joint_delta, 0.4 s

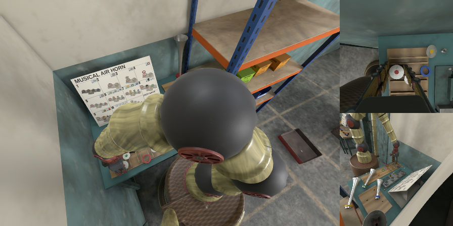R joints -55 -8 37 117 8 30 -46, 248 343 35, -1 11 -99, 100 6 0, 45. Torso joints 103. Camera 35 169 778, 47 -20 -86, -39 -92 0

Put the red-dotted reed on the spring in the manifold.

R499490490503494515507498
